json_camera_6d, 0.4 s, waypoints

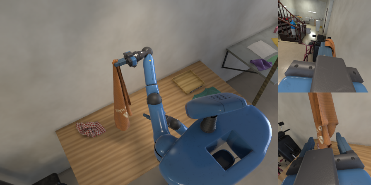R 64 138 1726, -84 -38 39, 54 -66 53, 70. L -145 -179 1486, -88 38 -27, -47 -67 58, 2. Base. Camera 2741, -3 -64 -77
{"right": {"position": [0.064, 0.138, 1.726], "rotation": [-0.061, -0.654, -0.754, 0.541, -0.657, 0.526], "gripper": 0.070}, "left": {"position": [-0.145, -0.179, 1.486], "rotation": [-0.036, -0.640, -0.767, -0.467, -0.668, 0.579], "gripper": 0.002}, "base": [0.000, 0.000, 0.000]}

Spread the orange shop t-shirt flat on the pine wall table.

{"right": {"position": [0.045, 0.134, 1.729], "rotation": [-0.061, -0.649, -0.759, 0.574, -0.645, 0.505], "gripper": 0.067}, "left": {"position": [-0.145, -0.179, 1.486], "rotation": [-0.035, -0.640, -0.768, -0.468, -0.668, 0.578], "gripper": 0.000}, "base": [0.000, 0.000, 0.000]}
